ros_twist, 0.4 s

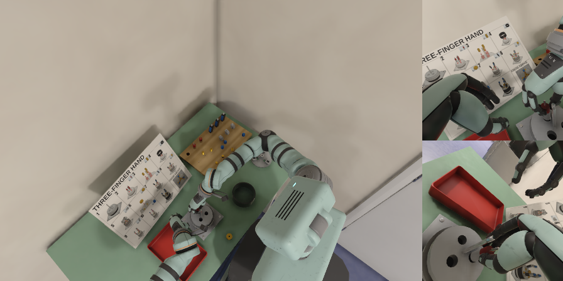R 405 -34 901, 1 -2 -100, 39 92 -2, 9, tips 13 28 104, 20 48 105, 5 50 105. L 407 57 982, 2 -41 -91, -99 12 -8, 24, tips 13 -21 104, 18 -58 105, 4 -58 105. Base. Camera 130 259 2086, 30 -44 -85, -84 -54 -1

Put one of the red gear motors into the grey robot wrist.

right_twist: {linear: {x: 0.001, y: -0.002, z: -0.011}, angular: {x: 0.00, y: 0.00, z: 0.00}}
right_gripper: {position: 0.000}
right_thumb: {thumb_x: 0.000, thumb_y: 0.000, thumb_z: 0.000}
right_index: {index_x: 0.000, index_y: 0.000, index_z: 0.000}
right_middle: {middle_x: 0.000, middle_y: 0.000, middle_z: 0.000}
left_twist: {linear: {x: 0.000, y: 0.000, z: 0.000}, angular: {x: 0.00, y: 0.00, z: 0.00}}
left_gripper: {position: 0.024}
left_thumb: {thumb_x: 0.000, thumb_y: 0.000, thumb_z: 0.000}
left_index: {index_x: 0.000, index_y: 0.000, index_z: 0.000}
left_middle: {middle_x: 0.000, middle_y: 0.000, middle_z: 0.000}
cmd_vel: {linear: {x: 0.000, y: 0.000}, angular: {z: 0.000}}
